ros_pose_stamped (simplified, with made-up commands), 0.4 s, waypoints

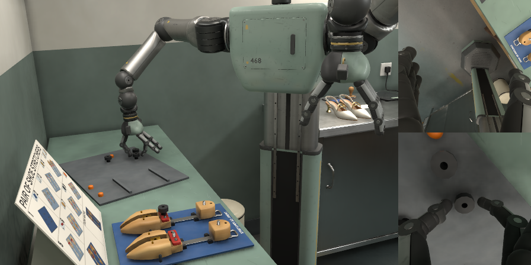R 70 -612 886, -2 6 -100, -33 94 6, 36, tips 0 -27 144, 23 102 129, 0 26 146, -23 102 130. L 498 255 1208, 0 0 -100, 0 -100 0, 126, tips 0 76 145, 23 -74 147, 0 -74 147, -23 -74 147. Base. Camera 1325 354 1429, -85 -45 -29, -45 89 -4
right_pose: {position: {x: 0.0702, y: -0.6124, z: 0.8856}, orientation: {x: 0.166, y: -0.986, z: -0.029, w: 0.006}}
right_gripper: {position: 0.0360}
right_thumb: {thumb_x: 0.0000, thumb_y: -0.0273, thumb_z: 0.1444}
right_index: {index_x: 0.0230, index_y: 0.1024, index_z: 0.1291}
right_middle: {middle_x: 0.0000, middle_y: 0.0264, middle_z: 0.1465}
right_ring: {ring_x: -0.0230, ring_y: 0.1023, ring_z: 0.1295}
left_pose: {position: {x: 0.4980, y: 0.2547, z: 1.2076}, orientation: {x: -1.000, y: 0.000, z: 0.001, w: 0.000}}
left_gripper: {position: 0.1261}
left_thumb: {thumb_x: 0.0000, thumb_y: 0.0757, thumb_z: 0.1449}
left_index: {index_x: 0.0230, index_y: -0.0740, index_z: 0.1466}
left_middle: {middle_x: 0.0000, middle_y: -0.0740, middle_z: 0.1466}
left_ring: {ring_x: -0.0230, ring_y: -0.0740, ring_z: 0.1466}
base: {forward: 0.0000, left: 0.0000, turn_left: 0.000}

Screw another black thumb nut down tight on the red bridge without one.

right_gripper: {position: 0.0210}
right_thumb: {thumb_x: 0.0000, thumb_y: -0.0210, thumb_z: 0.1444}
right_index: {index_x: 0.0230, index_y: 0.1025, index_z: 0.1291}
right_middle: {middle_x: 0.0000, middle_y: 0.0170, middle_z: 0.1465}
right_ring: {ring_x: -0.0230, ring_y: 0.1025, ring_z: 0.1294}
left_pose: {position: {x: 0.4981, y: 0.2544, z: 1.2076}, orientation: {x: -1.000, y: 0.000, z: 0.000, w: 0.000}}
base: {forward: 0.0001, left: 0.0001, turn_left: 0.000}
